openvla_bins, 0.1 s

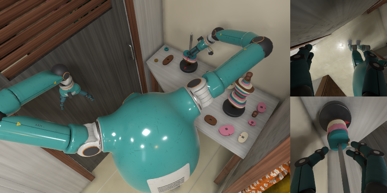R 301 -289 1333, -42 22 88, -63 62 -46, 50, tips 0 -35 145, 12 38 147, -12 26 145. L -338 27 1028, 1 53 85, 96 -24 13, 126, tips 0 75 145, 12 -74 147, -12 -74 147. Base. Camera 1113, -10 -56 -82

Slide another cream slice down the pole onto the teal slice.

135 133 119 131 130 104 180 128 124 128 128 132 128 128 133 128 128 128 128 128 128 128 255 128 128 128 128 128 128 128 128 128 128 128 128
